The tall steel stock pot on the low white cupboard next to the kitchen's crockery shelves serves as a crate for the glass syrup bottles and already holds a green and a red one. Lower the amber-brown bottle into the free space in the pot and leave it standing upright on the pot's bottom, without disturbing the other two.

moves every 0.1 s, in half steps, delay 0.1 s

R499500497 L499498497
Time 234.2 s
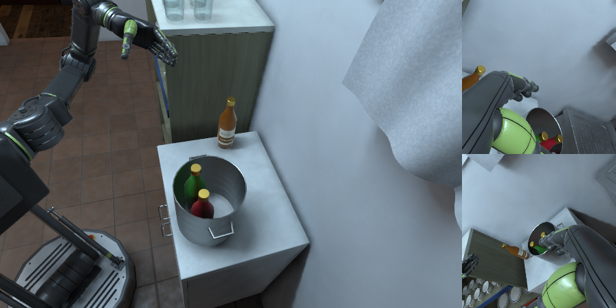C551 R424575274502524597595530491096t515488623i521606624m504606625r487607622l472604602e378627205 L461595397537524410411483458096t515512623i521394624m504394625r487393622l472396602e387645448

hold
Li501500500r500511501l500502501
Li502500500m501500500r500542494l502524507
Li502500500m502500500r502564467l506554496
Lr503551448l507561468
Lr502524456l505539455
R499498497 Lr501504479l501511465
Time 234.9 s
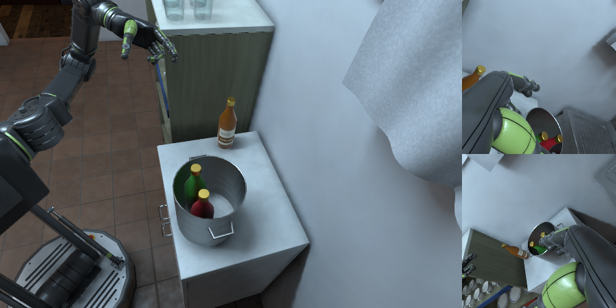C551 R424575274502524597595530491096t515488623i521606624m504606625r487607622l472604602e378627205 L461595397537524410411483458096t515512623i523394624m506394625r490460581l478458587e387645448

Ll500499483
Lt500499500i501501500m500501500r500499495
L503502499502498501500t500488501i501513501m500512500l501500497
L508508502504494502500i500508501
L514514504503488503500t500493501i500506501m500511500
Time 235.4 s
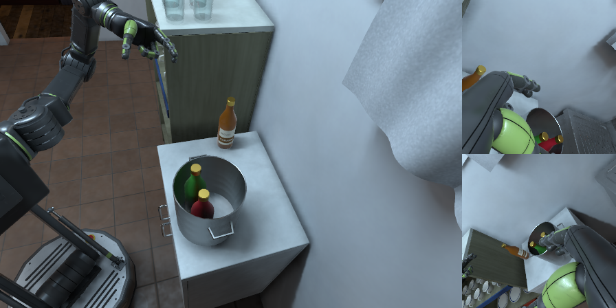C551 R424575274502524597595530491096t515488623i521606624m504606625r487607622l472604602e378626205 L462595398538525411411483457089t515506624i524402625m506401625r490460566l479461560e387645448

L518520508504484506500t500496500i500503500
L523524513507478508500t500492501i500506500r500500499l500500499
L528528515509472509500t500498500i500503500r500500499
L529530513508470510500t500492501i500502501m500504500
L530532512508468510500t500502500i500499500m501500500r500500501
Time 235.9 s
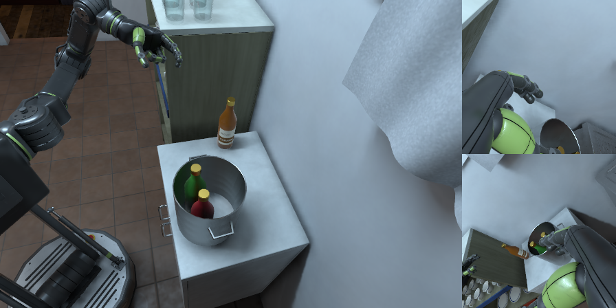C551 R424575274502524597595530491096t515488623i521606624m504606625r487607622l472604602e378626205 L469602402553533422423480439074t515497625i524408626m506408625r490460565l479461559e382640448

L529530513510466511500r500500501l500500501
L527528513510468511500t500504499m500498500
L526528510510468511500
L526528510510468511500
L526526510510468511500
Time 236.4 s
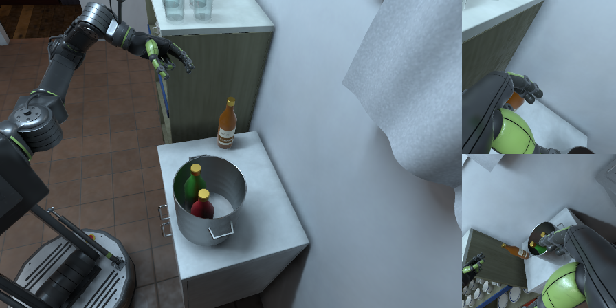C551 R424575274502524597595530491096t515488623i521606624m504606625r487607622l472604602e378626205 L477611407570546445448479417076t515498624i524408626m506408625r490460566l479461560e383630448

L526526510510468511500
L526526510508468510500
L526528510508466510500
L528528511510466511500
L528528511510468511500
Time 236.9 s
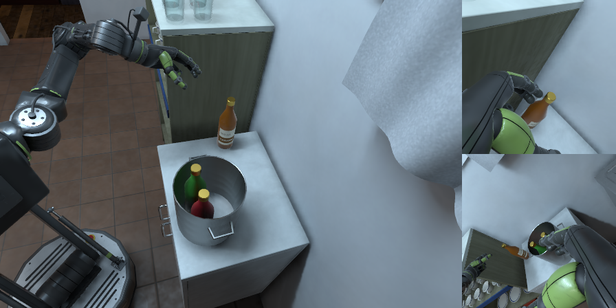C551 R424575274502524597595530491096t515488623i521606624m504606625r487607622l472604602e378626205 L485619412577557472478483404076t515498624i524408626m506408625r490460566l479461560e394620446

L531530510510468511500
L533530511510468511500
L532532512510468511500e566480480
L534534513508466510500e558468474
L532534512508468510500e554462470
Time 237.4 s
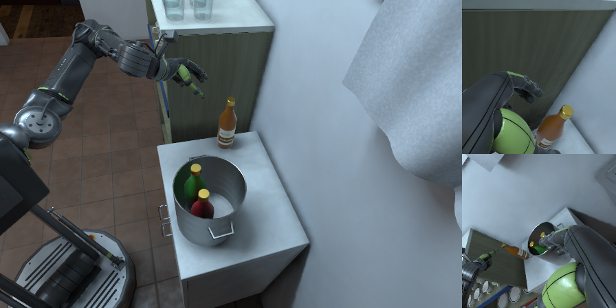C551 R424575274502524597595530491096t515488623i521606624m504606625r487607622l472604602e378626205 L494628417574567502510492401076t515499624i524408626m506408625r490460566l479461560e412613441

L529532509508474510500e547464469
L526528510507478508500e537462468
L523526508506482507500e533470471
L517520506503488503500e526486481
L514516504e515498491
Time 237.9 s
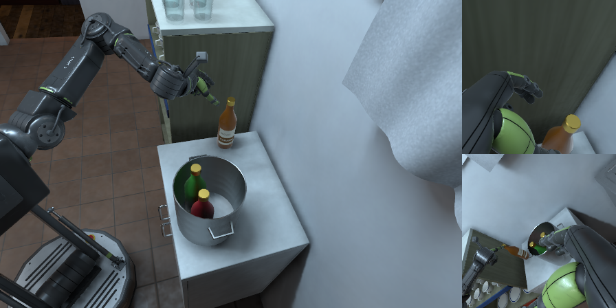C551 R424575274502524597595530491096t515488623i521606624m504606625r487607622l472604602e378626205 L501637420566572522532500405076t515499624i524408626m506408625r490460566l479461560e422605434

L507510503e508502497
Le503502499
hold
hold
hold
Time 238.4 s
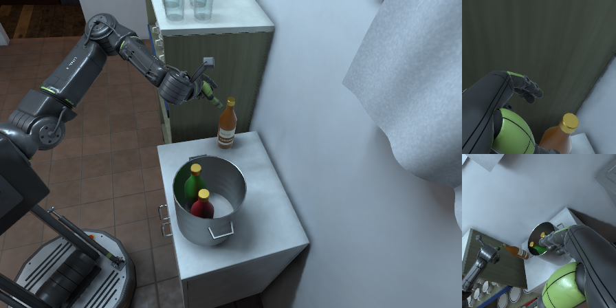C551 R424575274502524597595530491096t515488623i521606624m504606625r487607622l472604602e378626205 L503639421566572522533500405076t515499624i524408626m506408625r490460566l479461560e423606433

hold
L496496498
L495494497
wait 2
L498498499t500498500m500501500
L510506502t500494500i500504500m500505500
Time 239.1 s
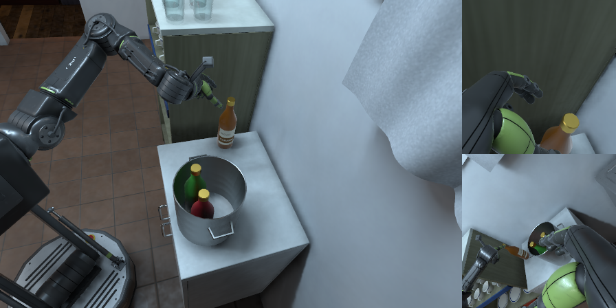C551 R424575274502524597595530491096t515488623i521606624m504606625r487607622l472604602e378626205 L503638420566572522532500405076t515498624i524408626m506408625r490460566l479461560e423606433

L524516505
L536528508t500494500i500504500m500505500
L541536510t500495500i500504500m500505500
L536536512t500495500i500504500m500505500
L528528511t500495500i500504500m500505500
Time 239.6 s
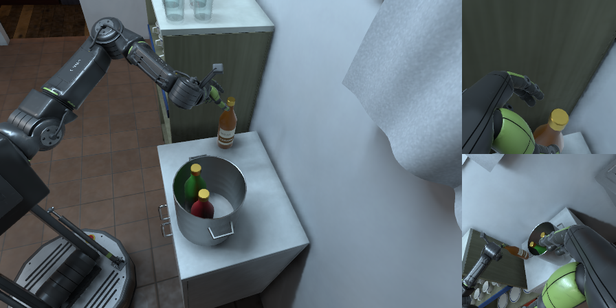C551 R424575274502524597595530491096t515488623i521606624m504606625r487607622l472604602e378626205 L512646423566572523532500405061t515490624i524413626m506415625r490460566l479461560e429608431

L517518506t500496500i500504500m500505500
R495498497 L510510502t500496500i500504500m500505500
L504504502t500496500i500505500m500505500
Lt500496500i500505500m500505500
L498498499t500496500i500505500m500505500
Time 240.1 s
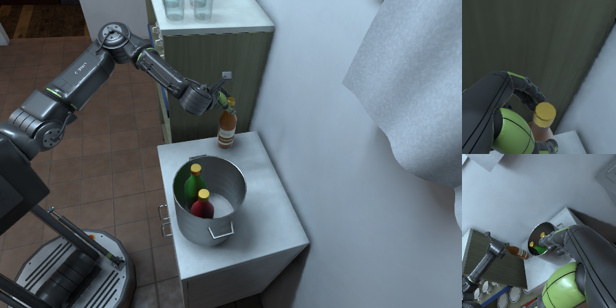C551 R424575274502524597595530491096t515488623i521606624m504606625r487607622l472604602e378626205 L516650424566572522532500405048t515484624i524420626m506423625r490460566l479461560e431610431

Lt500496500i500505500m500505500
Li500505500m500505500
Lt500496500i500506500m501500500
Li500506500
Lt500496500i500506500m500499499
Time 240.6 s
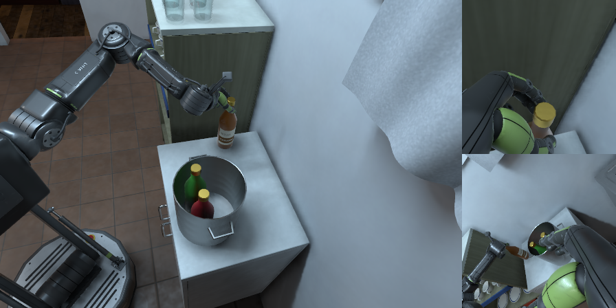C551 R424575274502524597595530491096t515488623i521606624m504606625r487607622l472604602e378626205 L516650424566572522532500405037t515479624i524428626m506427626r490460566l479461560e431610430

Lt500496500i500506500
Lt500496500i500501500
Lt500496500
Lt500496500
Lt500497499i499505499m500502500
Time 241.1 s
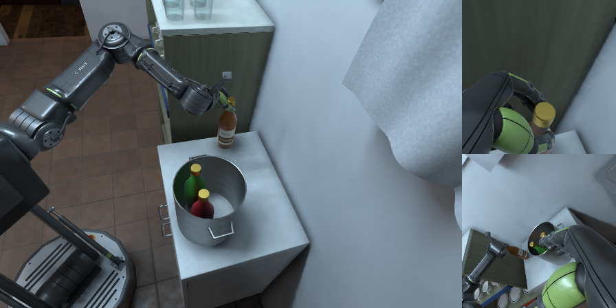C551 R424575274502524597595530491096t515488623i521606624m504606625r487607622l472604602e378626205 L516650424566572522532500405030t516473624i524431626m506426625r490460566l478461560e431609430

Lt500489497i499510498m500506499r500500497l500500498
Lt501482494i498514496m500510497l501500497
Lt502478493i498515496m500511497r500500497
Lt502477493r500500497l501499497
Lt502476492i498515496m499511497r500500497
Lr500500497l500500498
Lt502475491r500500497l500500498
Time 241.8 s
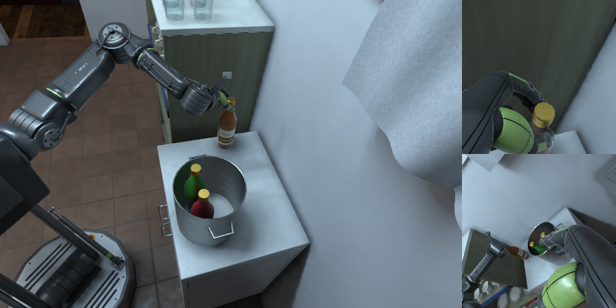C551 R424575274502524597595530491096t515488623i521606624m504606625r487607622l472604602e378626205 L516650424566572522532500405027t516472624i524433626m506428625r490460561l479460555e431609430

Lt502474491i498515495m500512496l500500498
L496494498i498516495r500499497l500499498
L496490498t502473490l500499498
Ll500499498
L496488498t503471488i498517494m500513495r500499499
L496486498t504469487i497518494m500515495l500499499
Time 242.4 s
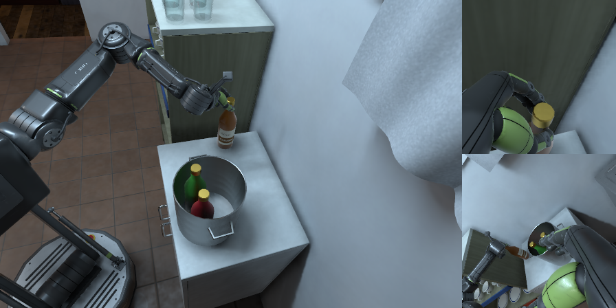C551 R425575274502524597595530491096t515488623i521606624m504606625r487607622l472604602e378626205 L516650424566572522532500405026t515472624i524433626m506428625r490459557l478459552e431609430

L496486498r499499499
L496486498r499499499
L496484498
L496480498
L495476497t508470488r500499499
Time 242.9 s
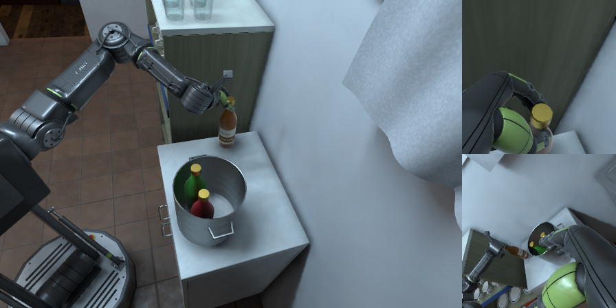C551 R425575274502524597595530491096t515488623i521606624m504606625r487607622l472604602e378626205 L517648424566572522532500405025t512471624i523434625m506428625r490458556l478458551e431608430

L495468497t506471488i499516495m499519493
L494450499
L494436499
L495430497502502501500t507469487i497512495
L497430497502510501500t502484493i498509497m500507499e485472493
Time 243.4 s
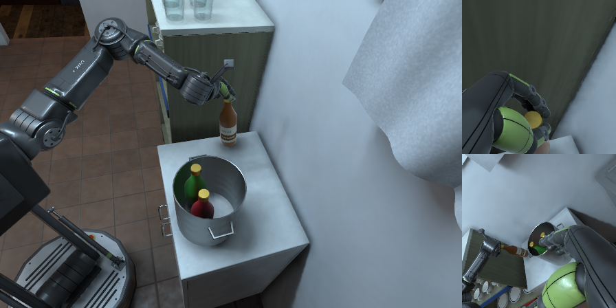C551 R424575274502524597595530491096t515488623i521606624m504606625r487607622l472604602e378626205 L516637424566571522532500405000t516452618i523446623m505444619r490457556l478458551e429603429

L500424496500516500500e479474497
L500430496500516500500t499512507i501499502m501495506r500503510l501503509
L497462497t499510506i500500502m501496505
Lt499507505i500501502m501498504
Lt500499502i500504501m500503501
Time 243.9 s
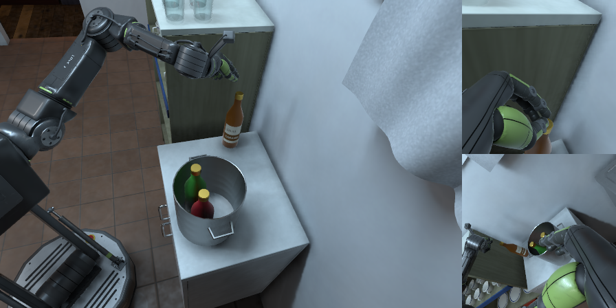C551 R424575274502524597595530491096t515488623i521606624m504606625r487607622l472604602e378626205 L516622423568572516522500403002t515460624i524445625m506441625r490460564l479461559e425599428

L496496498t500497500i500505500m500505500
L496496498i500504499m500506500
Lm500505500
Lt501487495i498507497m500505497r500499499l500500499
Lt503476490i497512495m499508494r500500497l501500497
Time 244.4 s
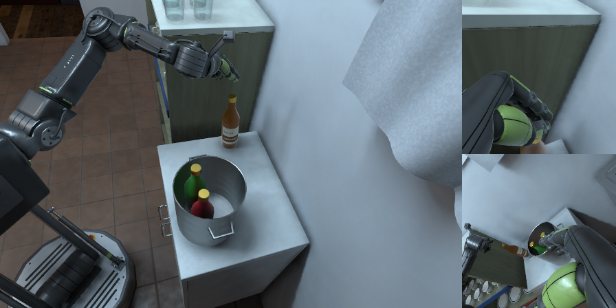C551 R424575274502524597595530491096t515488623i521606624m504606625r487607622l472604602e378626205 L516622423568572516523500403000t515458624i524449626m506448626r490460566l479461560e425599428

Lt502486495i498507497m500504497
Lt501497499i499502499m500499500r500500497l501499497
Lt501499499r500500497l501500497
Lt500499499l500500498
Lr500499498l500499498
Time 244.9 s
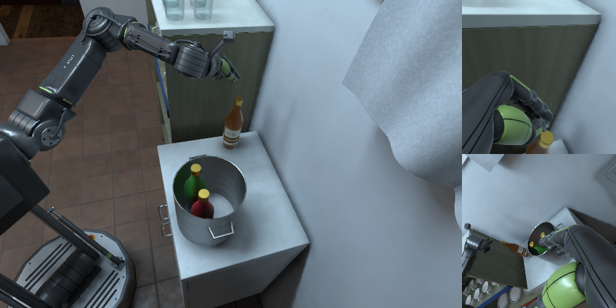C551 R424575274502524597595530491096t515488623i521606624m504606625r487607622l472604602e378626205 L516622423568572516523500403000t515456624i524449625m506447625r490460561l479461555e425599428

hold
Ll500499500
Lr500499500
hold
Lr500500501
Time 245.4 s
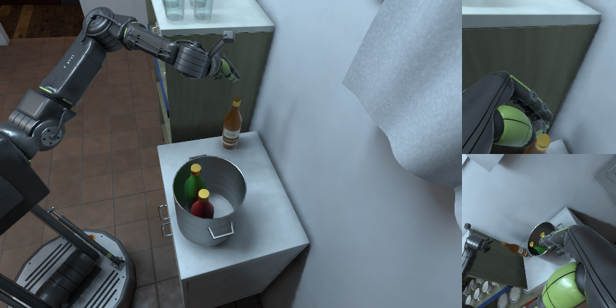C551 R424575274502524597595530491096t515488623i521606624m504606625r487607622l472604602e378626205 L516622423568572516523500403000t514456623i524449625m506447625r490459560l478459554e425599428

hold
hold
L495502497t500502501i501497501m500497501l500501501
L491510496500498500500t500518502i502483502m501482502r500500502l501501502
L486516496t501534502i502467502m500471502r500501505l500501504
L485518495500496500500t501533501i500470500m500470500l500501504
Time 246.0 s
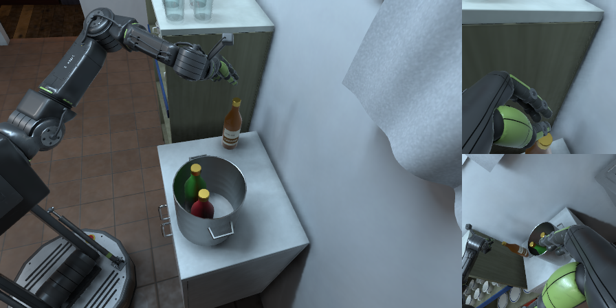C551 R424575274502524597595530491096t515488623i521606624m504606625r487607622l472604602e378626205 L515625422568572516523500403025t515472626i526433628m507431627r490459563l479461557e425600429

L485518493t500524499i498483499m500480499l500500502
L485520493500496500500i498490498l500500501
L485520493500496500500t500505499m500497499r500500501
L485520495500496500500
L485520495500496500500
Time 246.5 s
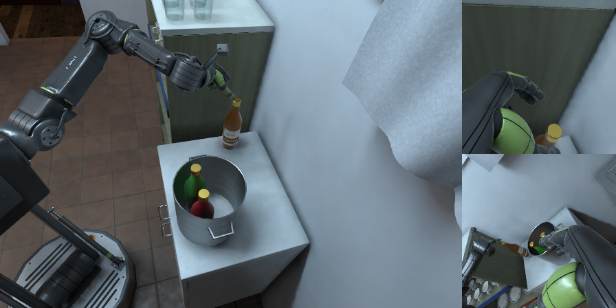C551 R424575274502524597595530491096t515488623i521606624m504606625r487607622l472604602e378626205 L512631421567572519527500404070t515496625i524411626m507411625r490460566l478461559e425603430

L485518493500496500500
L487520494500496500500
L489520495500496500500
L493518497
L496514498498498499500
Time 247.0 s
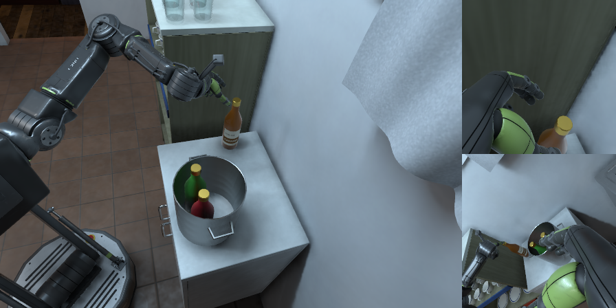C551 R424575274502524597595530491096t515488623i521606624m504606625r487607622l472604602e378626205 L510637420566572521530500405070t515496625i524411626m506411625r490460566l478461559e426605431

hold
L496500498
L496498498
hold
Lm500501500
L504504502t500496500i500504500m500505500
L514514504
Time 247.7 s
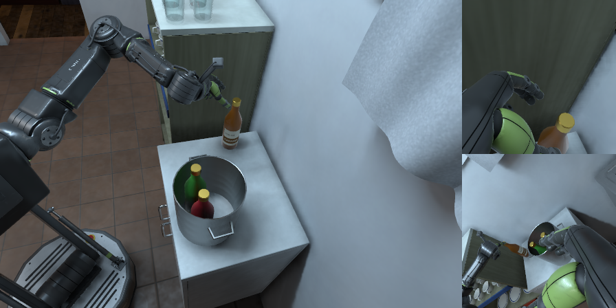C551 R424575274502524597595530491096t515488623i521606624m504606625r487607622l472604602e378626205 L510638420567572521531500405070t515496625i524411626m506411625r490460566l478461559e427606431

L525526507t500496500i500504500m500505500
L533536511t500496500i500504500m500505500
L533536511i500504500m500505500
L529532509t500497500i500504500m500505500
L521522507501500498500t500496500i500505500m500505500
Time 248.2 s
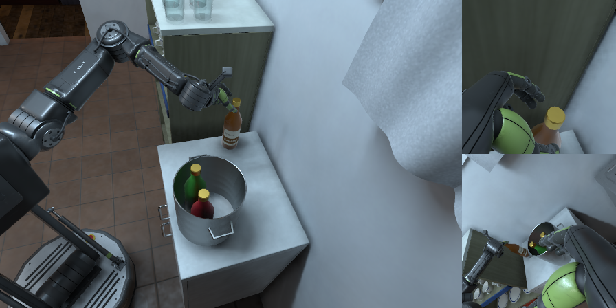C551 R425575274502524597595530491096t515488623i521606624m504606625r487607622l472604602e378626205 L518647423566572521531500405056t515490625i524418626m506420625r490460566l478461559e432609429

L513514506t500496500i500505500m500505500
L505506503t500496500i500505500m500505500
Lt500496500i500506500m500505500
Lt500496500i500506500m500505500
Lt500496500i500506500m500501500
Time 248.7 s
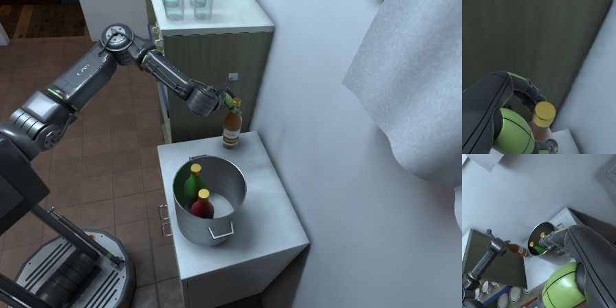C551 R424575274502524597595530491096t515488623i521606624m504606625r487607622l472604602e378626205 L521650424567571521531500405043t515484625i524426626m506427625r490460566l478461559e433609429

Lt500495500i500506500
Lt500495500i500506500m500499500
Lt500495500i500504500
Lt500495500i500501500
Lt500495500
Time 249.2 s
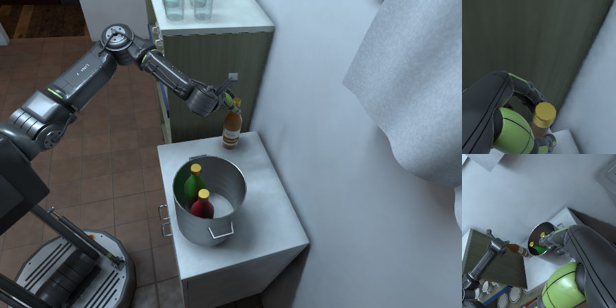C551 R424575274502524597595530491096t515488623i521606624m504606625r487607622l472604602e378626205 L521650424567571521531500405033t515477625i524432626m506427626r490460566l478461559e433609429

Lt500495500
Lt500499499i499504499m500501499
Lt500489497i499510498m500507498r500500499l501500499
Lt501478493i498515496m499512496r500500497l501500497
Lt503470489i498518494m499515495
Lt503470489r500500497
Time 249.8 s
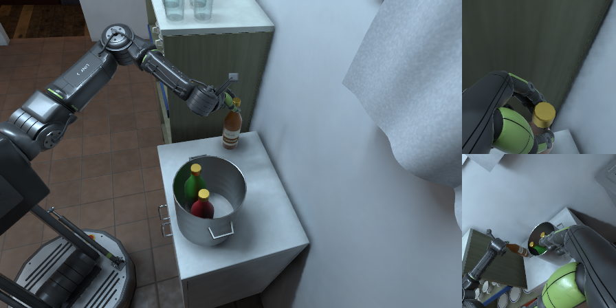C551 R424575274502524597595530491096t515488623i521606624m504606625r487607622l472604602e378626205 L521650424567571521531500405027t515473624i524434626m506429625r490460564l479461557e434609429

Lt503470489r500500497l501499498
Li497516495l501499498
Lr500500497l500500498
Lr500500497l500500498
hold
Lr500499497l500499498
L496494498
L496492498
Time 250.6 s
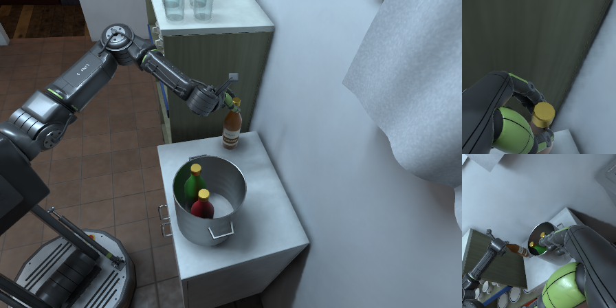C551 R424575274502524597595530491096t515488623i521606624m504606625r487607622l472604602e378626205 L521650424567571521531500405026t515473624i525434626m506429625r490460558l479460553e433609429

L496490498r499499499l500499499
L496488498
L496486498t504468487i497518494m500515495r500499499l500499499
L496486498r500498499
L496486498i497517494
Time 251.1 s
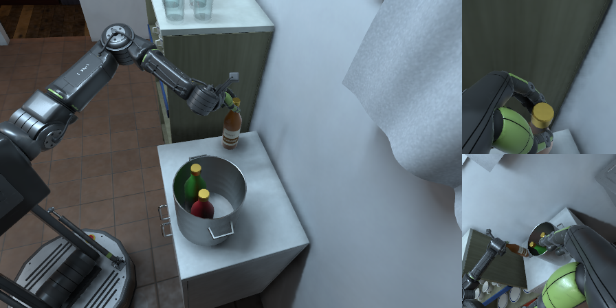C551 R425575274502524597595530491096t515488623i521606624m504606625r487607622l472604602e378626205 L521650424566572521531500405026t513472624i524435625m505429625r490458556l478458551e433609428

L496486498t507468487
L496482498
L495478497
L495470497
L495456497e495478491
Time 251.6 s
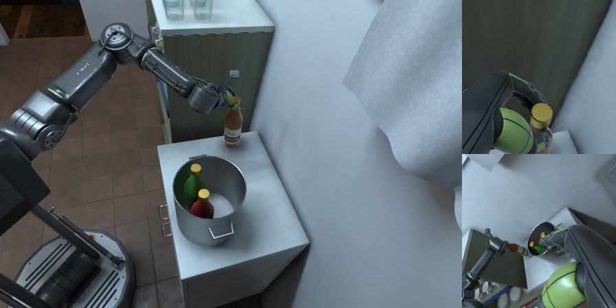C551 R425575274502524597595530491096t515488623i521606624m504606625r487607622l472604602e378627205 L521647424567572521531500405025t513472624i524435625m506429625r490457556l478458551e433608428

L495444497
L495434497
L496426498500506500500
L497418497503512499500
L494412493503516499500t508468487
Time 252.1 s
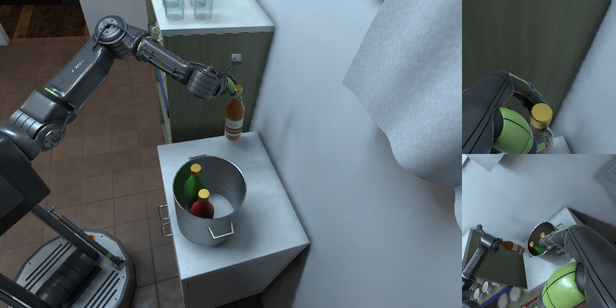C551 R425575274502524597595530491096t515488623i521606624m504606625r487607622l472604602e378627205 L521632424567572519528500404025t513472624i524435625m506429625r490457556l478458551e430601427

L492410488501520498500
L493410481501522498500
L494414475500522500500
L492420465500522500500
L491422456501524498500
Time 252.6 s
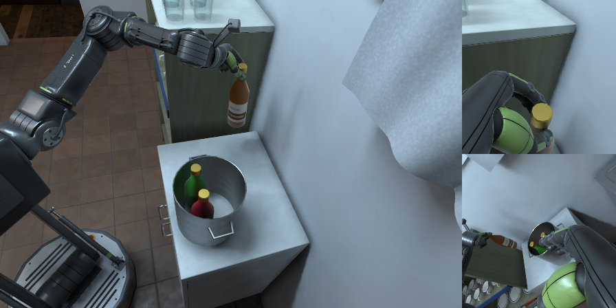C551 R424575274502524597595530491096t515488623i521606624m504606625r487607622l472604602e378627205 L521611419569572506509500400025t514472624i524435625m506429625r490457556l478458551e425595426

L490430449501526498500
L489438442501526498500
L488446435501526498500
L489456429500526500500
L489464424498528499500
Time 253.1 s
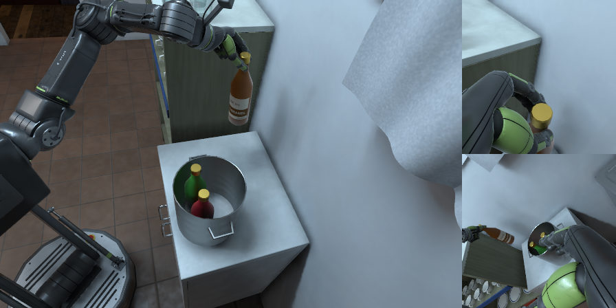C551 R424575274502524597595530491096t515488623i521606624m504606625r487607622l472604602e378627205 L519596403569572490485501401025t515472624i524435625m506429625r490457556l478458551e423589422

L489470424498528499500
L487478423500526500500
L488484422500526500500
L488488420499526497500
L488490422499526497500
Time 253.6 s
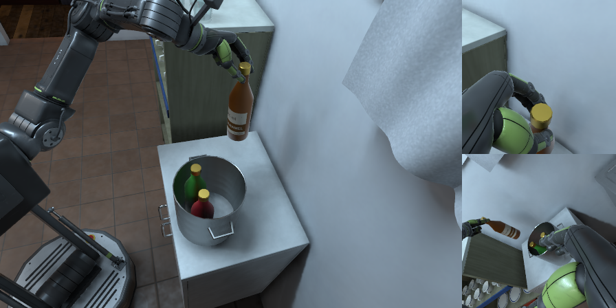C551 R425575274502524597595530491096t515488623i521606624m504606625r487607622l472604602e378626205 L517591381564572473461500408025t515472624i524435625m506429625r490457556l478458551e424586418

L488492426500522500500
L489492429500520500500
L488492435498518499500
L489494442498516499500
L490494449500512500500
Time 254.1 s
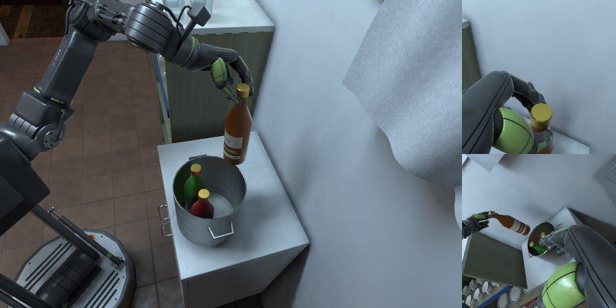C551 R425575274502524597595530491096t515488623i521606624m504606625r487607622l472604602e378626205 L516591361558572461444500417025t515472624i524435625m506429625r490457556l478458551e426583413

L490496456500510500500
L491496463499510497500
L492498470499508497500
L492498479500504500500
L493498486500504500500
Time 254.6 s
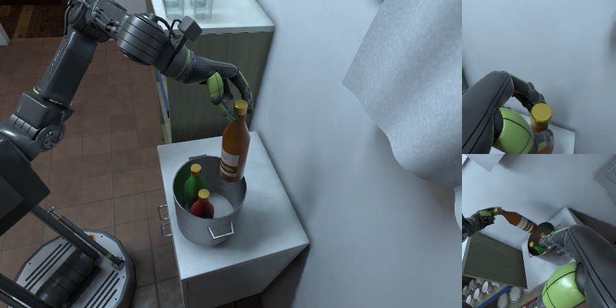C551 R425575274502524597595530491096t515488623i521606624m504606625r487607622l472604602e378626205 L514592350554571456437500422025t515472624i524435625m506429625r490457556l478458551e427582410

L494498493
L495496497
hold
hold
hold
